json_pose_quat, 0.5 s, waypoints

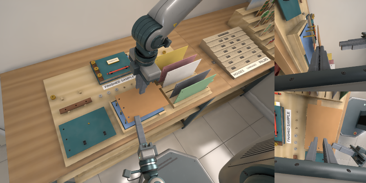R 477 112 187, 0 0 -100, -100 0 0, 18. L 400 162 84, 96 -27 0, 0 1 100, 2. Base. Camera 201 310 695, 45 -30 -84, -47 -88 6
{"right": {"position": [0.477, 0.112, 0.187], "rotation": [0.002, -0.706, 0.709, 0.001], "gripper": 0.018}, "left": {"position": [0.400, 0.162, 0.084], "rotation": [0.565, 0.562, 0.428, 0.426], "gripper": 0.002}, "base": [0.000, 0.000, 0.000]}

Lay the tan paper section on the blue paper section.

{"right": {"position": [0.443, -0.020, 0.186], "rotation": [0.001, -0.706, 0.709, 0.002]}, "left": {"position": [0.399, 0.179, 0.080], "rotation": [0.560, 0.562, 0.430, 0.430], "gripper": 0.000}}
